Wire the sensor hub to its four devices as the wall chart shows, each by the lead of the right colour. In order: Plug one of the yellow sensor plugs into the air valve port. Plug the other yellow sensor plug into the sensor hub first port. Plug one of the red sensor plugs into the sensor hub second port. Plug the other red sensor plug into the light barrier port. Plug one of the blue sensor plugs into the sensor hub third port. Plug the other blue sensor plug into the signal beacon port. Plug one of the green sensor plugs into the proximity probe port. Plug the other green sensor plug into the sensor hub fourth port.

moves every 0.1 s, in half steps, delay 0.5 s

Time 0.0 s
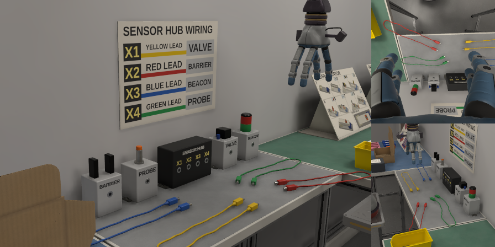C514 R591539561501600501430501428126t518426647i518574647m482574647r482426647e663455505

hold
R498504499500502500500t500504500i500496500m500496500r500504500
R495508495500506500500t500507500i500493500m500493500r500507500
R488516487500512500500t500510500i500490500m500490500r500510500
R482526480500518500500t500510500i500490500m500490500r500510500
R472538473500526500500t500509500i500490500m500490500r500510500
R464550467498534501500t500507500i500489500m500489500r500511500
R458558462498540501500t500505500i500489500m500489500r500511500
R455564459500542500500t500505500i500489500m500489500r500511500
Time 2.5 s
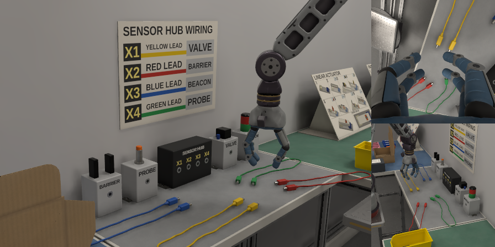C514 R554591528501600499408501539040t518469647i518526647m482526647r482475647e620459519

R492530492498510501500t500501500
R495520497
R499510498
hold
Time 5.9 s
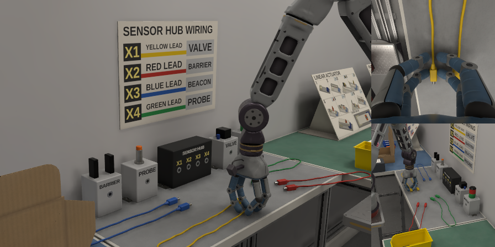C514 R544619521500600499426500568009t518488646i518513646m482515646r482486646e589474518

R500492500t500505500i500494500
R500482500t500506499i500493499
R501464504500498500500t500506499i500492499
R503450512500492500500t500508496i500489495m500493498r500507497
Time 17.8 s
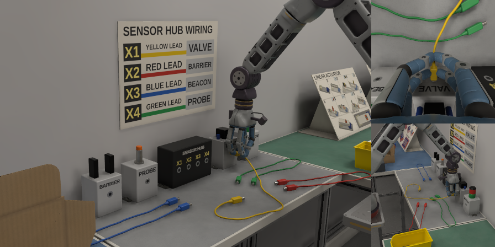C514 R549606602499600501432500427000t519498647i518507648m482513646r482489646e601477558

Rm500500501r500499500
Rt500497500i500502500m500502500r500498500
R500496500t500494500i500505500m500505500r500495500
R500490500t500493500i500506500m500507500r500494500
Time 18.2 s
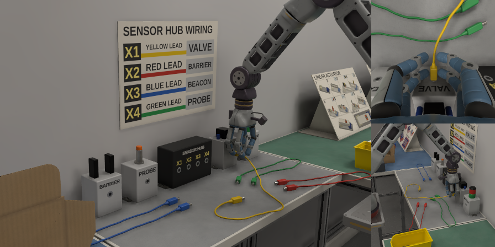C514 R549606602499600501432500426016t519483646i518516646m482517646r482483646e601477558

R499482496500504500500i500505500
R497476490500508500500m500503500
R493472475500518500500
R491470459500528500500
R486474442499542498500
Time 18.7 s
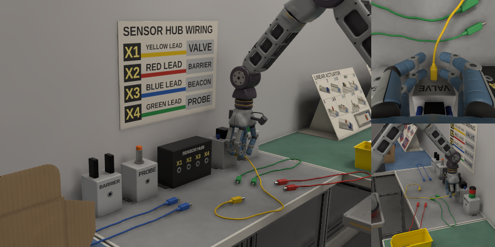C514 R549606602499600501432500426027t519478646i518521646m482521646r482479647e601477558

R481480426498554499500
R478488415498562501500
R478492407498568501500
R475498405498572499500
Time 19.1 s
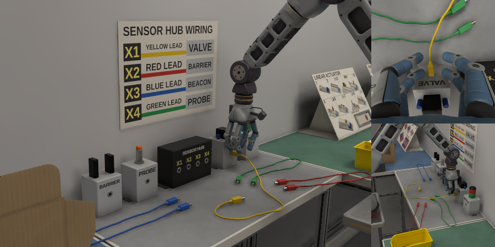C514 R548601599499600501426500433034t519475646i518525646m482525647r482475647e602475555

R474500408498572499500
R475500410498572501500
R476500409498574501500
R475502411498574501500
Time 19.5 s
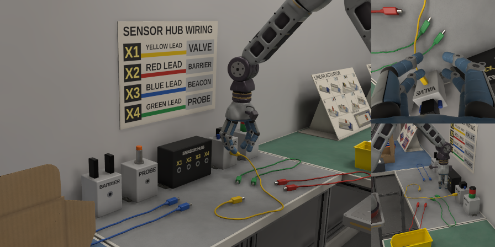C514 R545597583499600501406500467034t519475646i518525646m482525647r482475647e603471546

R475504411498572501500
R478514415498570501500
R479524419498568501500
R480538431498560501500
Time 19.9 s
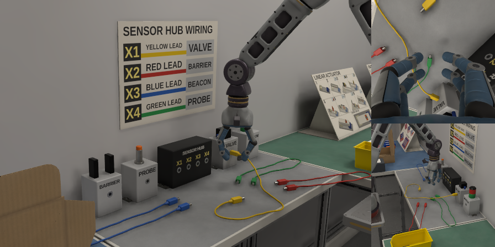C514 R540597563500600501402500519034t519475646i518525646m482525647r482475647e602469537

R486546444498550501500
R491548461498536501500
R494542473499524502500
R496532487501512502500
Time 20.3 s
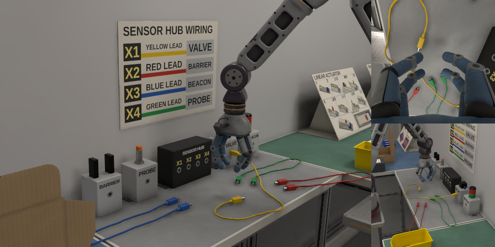C514 R535599545500600500424500565034t519475646i518525646m482525647r482475647e599469529

R498520494500506500500
R500508500
hold
hold
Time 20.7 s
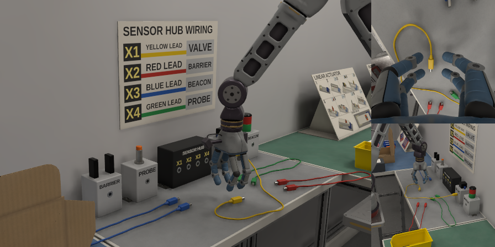C514 R532608534500600500449500586034t519475646i518525646m482525647r482475647e592472524

hold
R502510501t500503500i500497500m500497500r500504500
R507522504t500505500i500495500m500495500r500505500
R507530504r500505500
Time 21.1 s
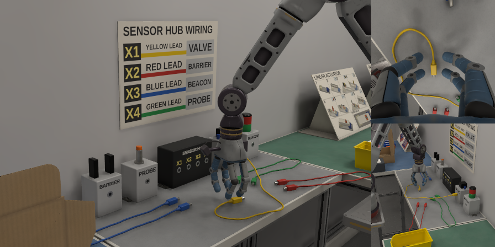C514 R532612533500600500452500588034t519475646i518525646m482525647r482475647e589474524

R505530503t500505500i500495500m500495500r500505500
R502524501t500505500i500495500m500495500r500505500
R502516501i500495500m500495500r500505500
R500508500t500505500i500495500m500495500r500505500
Rt500504500i500495500m500495500r500505500
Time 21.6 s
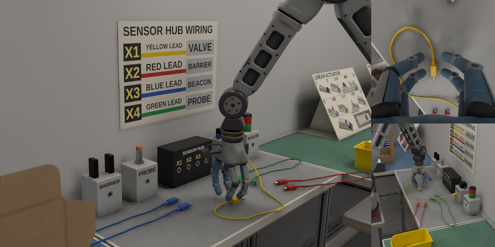C514 R533615533500600500452500588027t519478646i518522646m482522647r482478647e588475524

Rt500504500i500495500m500495500r500505500
R500500500t500505500i500495500m500499500r500503500
Ri500495500r500500499
Rt500505500i500495500m500500499r500500499
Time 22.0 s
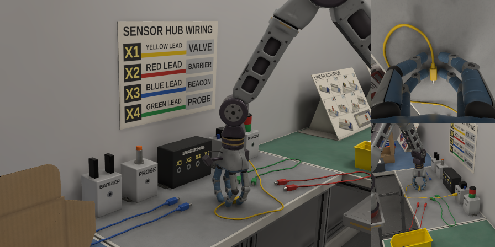C514 R533619534499600500452500588017t519484646i518517647m482517647r482484647e585478525

Rt500505500i500495500
Rt500505500i500495500
Rt500506500i500494500
Rt500506499i500493499
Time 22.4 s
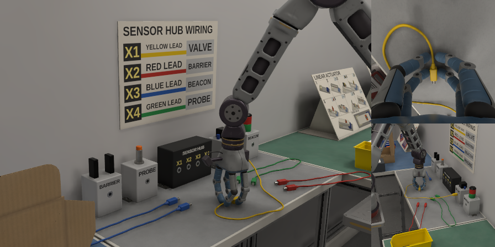C514 R533619534499600500452500588006t519489646i518511647m482515647r482486647e585478525

Rt500507497i500490496m500492498r500508498
Rt500517491i500476487m500478491r500522491
R500494500t500526484i500465477m500467482r500533482
R500482500t500528483i500462474m500465480r500534479
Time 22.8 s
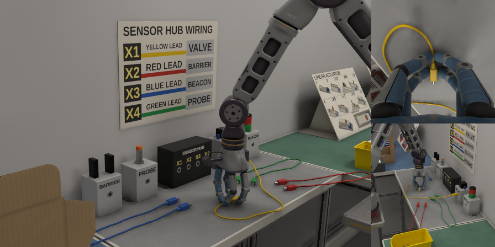C514 R533619534499600500452500588000t519492648i518508648m482515647r482486647e585478525

R498462501500496500500
R496448501500492500500m500466480
R491434505500482500500i500465476r500533480
R485430506500470500500
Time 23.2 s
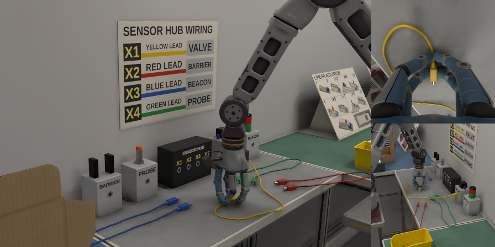C514 R533619534499600500452500588000t519493648i518507648m482513646r482488646e585478525

R480438510498456501500
R477454513498446501500
R473474516499436502500
R469488517499430502500
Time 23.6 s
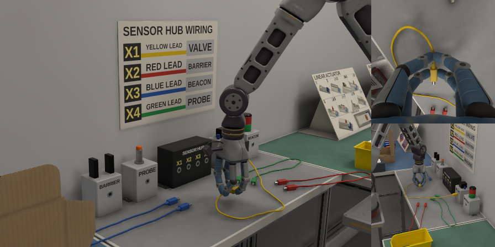C514 R533610534499600500449500586000t519495647i518505647m482513646r482489646e590474524

R471498521498426501500
R471500521500426500500
R471500523498426501500
R471500523498426501500
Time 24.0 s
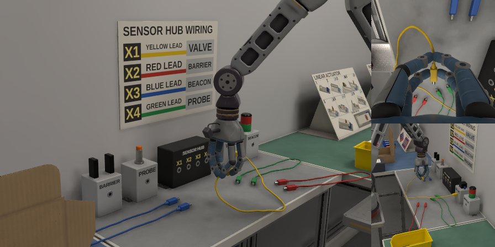C514 R529599536499600498423500564000t519495647i518505647m482513646r482489646e595470524

R472502527498426501500
R470502527499426502500
R473510528500428500500
R474514526500434500500
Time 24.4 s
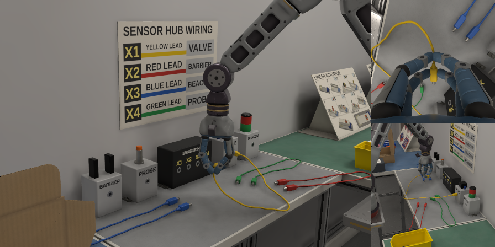C514 R522598540500600497401500516000t519495647i518505647m482513646r482489646e592473527

R477522523500444500500
R481526520500456500500
R487528512500470500500
R493526506500482500500
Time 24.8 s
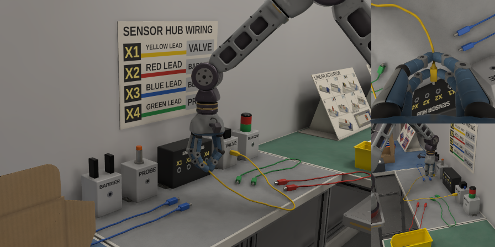C514 R516598545501600496407500464000t519495647i518505647m482513646r482489646e588476530

R497518503500492500500
R499512502
hold
hold
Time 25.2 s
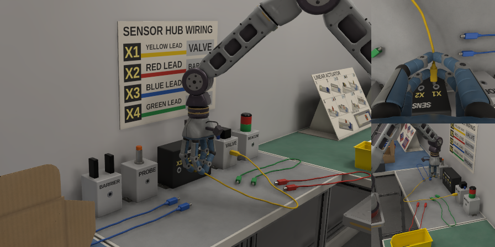C514 R512603550504600496427500432000t519495647i518505647m482513646r482489646e582482533

hold
R495500505500498500500
R489500513
R486502516498498499500
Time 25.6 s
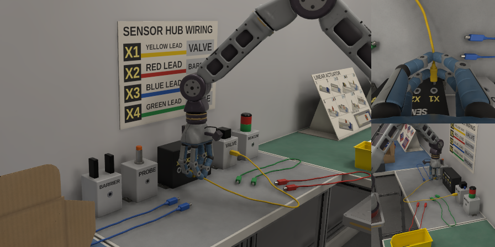C514 R511606551504600496431500428000t519495647i518505647m482513646r482489646e579484534

R485500515
R489500511
R491500511
R491500511
R489500511
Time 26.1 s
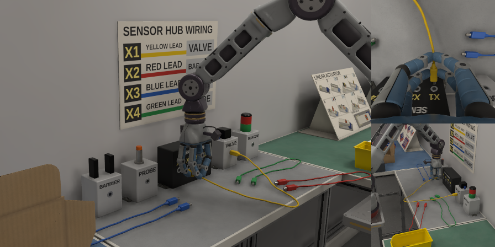C514 R510606552504600496431500427000t519495647i518506647m482513646r482489646e579485534

R488500510
R487500512
R483498515
R482498518
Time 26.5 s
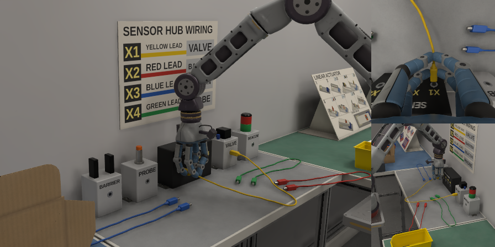C514 R507607555505600495432500427000t519495647i518506647m482513646r482489646e577487536

R482496518
hold
hold
hold
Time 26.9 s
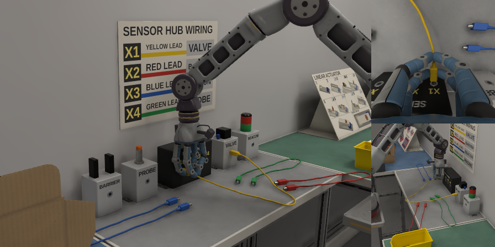C514 R507607555506600495432500427000t519495647i518506647m482513646r482489646e576489537

hold
R490498509
R489498511
hold
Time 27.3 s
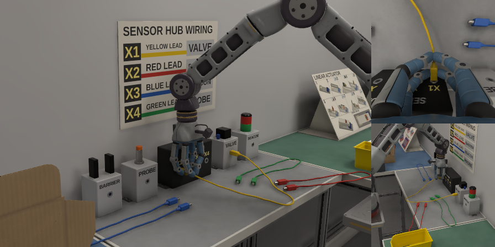C514 R505607557506600495432500427000t519495647i518505647m482513646r482489646e575490537

hold
hold
R499496502
R503496497
R503496497
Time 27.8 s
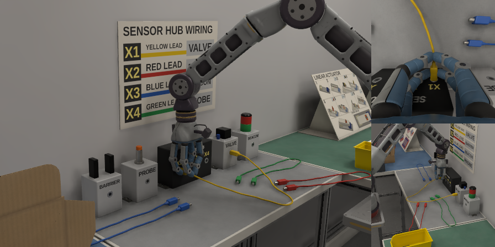C514 R505607557506600495432500427000t519495647i518506647m482513646r482489646e575490538

hold
hold
R502496499t499522487i500468479m500469483r500530483
R501496502t499509494i500484490m500482492r500517492
Rt499493499i500505498m500498499r500500499
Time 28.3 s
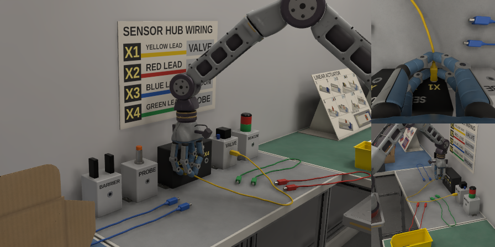C514 R505607557505600495432500427000t519495647i518506647m482513646r482489646e575490538

Rt500488500i500512500m500504501r500494501
R500498500t500487500i500514500m500504500r500493500
Ri500511501m500504500r500494501
Rt500497500i500504500r500497500
Rm500501500
Rt500498500i500502500m500502500r500498500
R500496500t500495500i500506500m500505500r500494500
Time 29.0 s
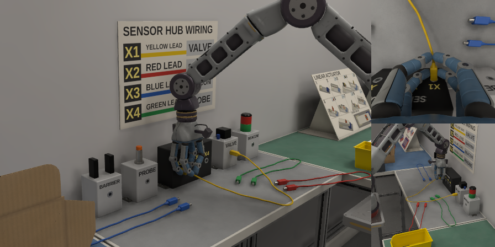C514 R505607557505600495432500427003t519490646i518509646m482515647r482486646e575490537

R503490497500498500500t500494500i500507500m500506500r500494500
R509482495i500505500r500495500
R517476495500494500500
R535470498500488500500
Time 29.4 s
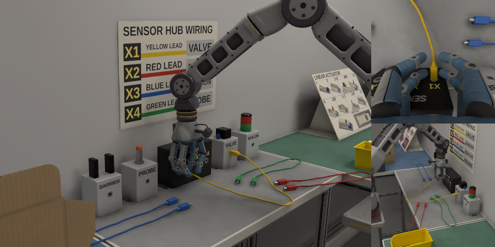C514 R505607557505600496432500427021t519481646i518518646m482519647r482481647e575490537

R558468498501480502500
R583472499502472501500
R602478500502464501500
R619486502500458500500
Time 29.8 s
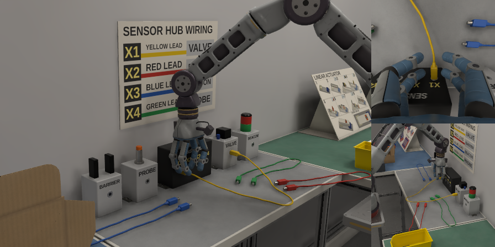C514 R506604557505600496433500426033t519475646i518525646m482524647r482476647e577488537

R628492503500454500500
R630498503502452501500
R630500505502450501500
R628502505501450502500
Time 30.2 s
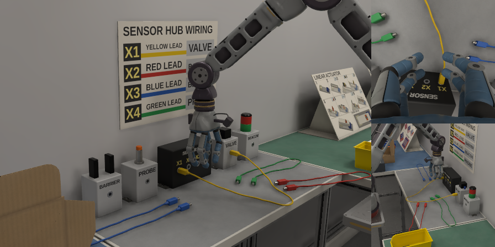C514 R520598557504600497446500416034t519475646i518525646m482525647r482475647e586479535

R627504508501452502500
R623512509500452500500
R617524509500454500500
R600538509500460500500
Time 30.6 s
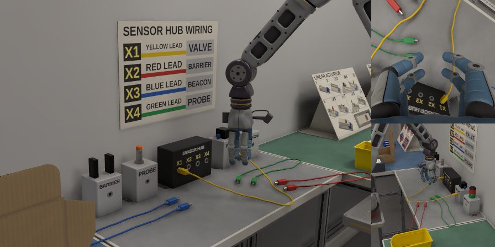C514 R546597558503600499477500403034t519475646i518525646m482525647r482475647e603468533

R581544508500466500500
R556548507500476500500
R537542506502484499500
R518532505502492499500
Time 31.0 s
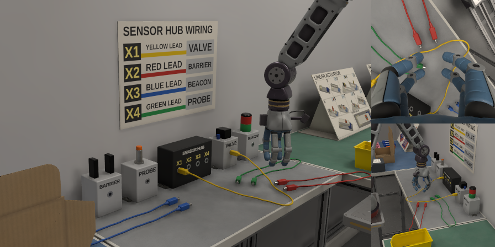C514 R572599560502600500512500401034t519475646i518525646m482525647r482475647e618461532

R507518502
R500508500
hold
R498500501
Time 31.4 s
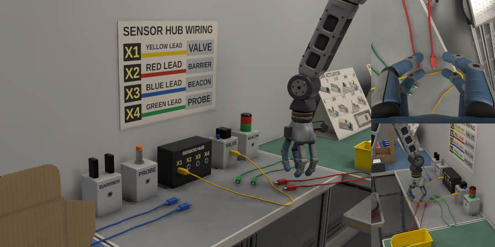C514 R587608561501600500533500406034t519475646i518525646m482525647r482475647e621460536

hold
hold
R500500500
R498506501t500503500i500497500m500496500r500504500
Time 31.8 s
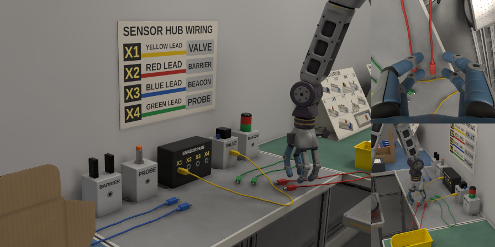C514 R589612562501600500535500406034t519475646i518525646m482525647r482475647e618462539

R496516499500498500500t500505500i500495500m500494500r500505500
R494526500r500505500
R494532500500498500500t500505500i500495500m500494500r500505500
R496528501t500505500i500495500m500494500r500505500
R500520500i500495500m500494500r500505500
